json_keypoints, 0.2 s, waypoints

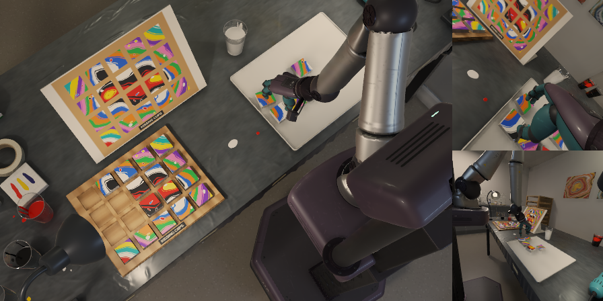R 415 5 72, 0 0 -100, 93 38 0, 56, tips 14 14 124, 21 85 125, 4 86 125, -10 43 56, -22 42 51. Base. Camera -64 463 1448, 29 -17 -94, -51 -86 0
{"arm": {"points": [415.5, 5.3, 191.6, 380.0, -9.0, 71.6, 450.6, 19.6, 71.5], "thumb": [13.8, 14.3, 124.1], "index": [21.2, 85.3, 125.1], "middle": [4.2, 85.6, 125.4], "ring": [-10.5, 42.9, 55.9], "little": [-22.1, 41.8, 50.7]}, "base": [0.0, 0.0, 0.000]}

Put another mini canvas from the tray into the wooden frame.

{"arm": {"points": [411.8, -41.3, 185.4, 374.3, -49.6, 65.5, 448.8, -33.0, 65.3], "thumb": [13.7, 14.6, 124.1], "middle": [4.7, 85.6, 125.4], "ring": [-10.7, 43.2, 55.8], "little": [-21.7, 41.8, 50.6]}}
